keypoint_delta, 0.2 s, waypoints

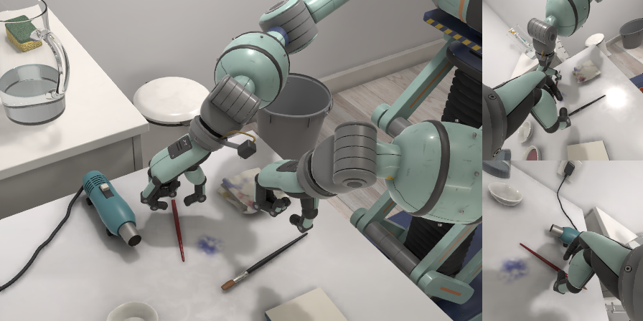R -76 763 788, 2 100 0, -96 2 -27, 15, tips 17 25 106, 17 67 107, 6 44 74, -10 40 65. L 95 666 671, -1 100 -1, 68 0 -73, 8, tips 17 -30 107, 18 -64 108, 6 -43 74, -10 -40 66. Camera 786, 3 64 77, 100 -5 0

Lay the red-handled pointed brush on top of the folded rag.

R498505498494500498504500501t501504500i500497500m500500501r499500500 L501500502502500493495500500t500500500i499500500m500500500r500500500
